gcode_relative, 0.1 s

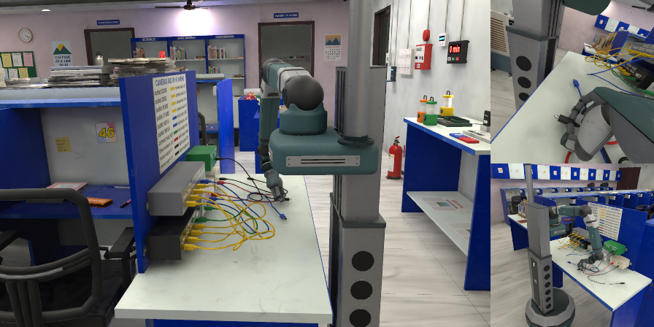R 110 -337 8, -39 12 -91, 25 97 2, 1, tips 18 34 106, 20 56 108, 7 45 63. Base. Camera 142 1177 546, 7 -97 -24, -100 -7 -3

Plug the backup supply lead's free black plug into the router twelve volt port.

G91 G1 X0.3 Y-0.2 Z-2.9 A0.0 B0.0 C0.0 S0.0
M100 (thumb) 0.0 -2.0 1.0
M100 (index) -1.0 3.0 1.0
